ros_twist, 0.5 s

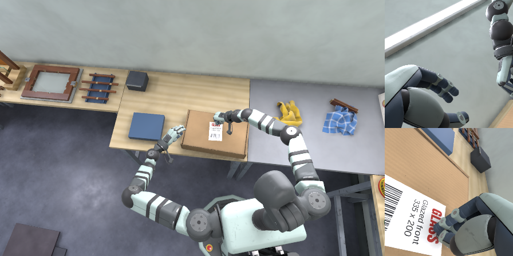R 609 8 101, 1 1 -100, 64 77 1, 0, tips 12 37 101, 21 41 105, 4 40 105, -9 35 50. L 550 223 217, 47 -67 -58, -38 44 -81, 24, tips 12 -21 105, 20 -57 106, 5 -57 105, -8 -34 55. Base. Camera 65 202 1397, 39 -3 -92, -17 -98 -4

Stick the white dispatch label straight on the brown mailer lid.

right_twist: {linear: {x: 0.000, y: 0.000, z: 0.000}, angular: {x: 0.00, y: 0.00, z: 0.00}}
right_gripper: {position: 0.000}
right_thumb: {thumb_x: 0.000, thumb_y: 0.000, thumb_z: 0.000}
right_index: {index_x: 0.000, index_y: 0.000, index_z: 0.000}
right_middle: {middle_x: 0.000, middle_y: 0.000, middle_z: 0.000}
right_ring: {ring_x: 0.000, ring_y: 0.000, ring_z: 0.000}
left_twist: {linear: {x: 0.000, y: -0.004, z: -0.001}, angular: {x: 0.00, y: 0.00, z: 0.00}}
left_gripper: {position: 0.024}
left_thumb: {thumb_x: 0.000, thumb_y: 0.000, thumb_z: 0.000}
left_index: {index_x: 0.000, index_y: 0.000, index_z: 0.000}
left_middle: {middle_x: 0.000, middle_y: 0.000, middle_z: 0.000}
left_ring: {ring_x: 0.000, ring_y: 0.000, ring_z: 0.000}
cmd_vel: {linear: {x: 0.000, y: 0.000}, angular: {z: 0.000}}
